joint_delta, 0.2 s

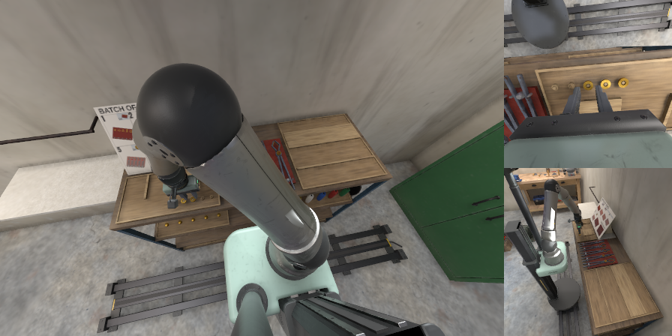R joints -60 26 -10 122 8 32 44, 304 329 55, 0 0 -100, 0 100 0, 28. Torso joints 508. Base. Camera 0 137 685, 52 -10 -85, -19 -98 0

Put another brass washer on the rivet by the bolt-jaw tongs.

R504511504501503488497500
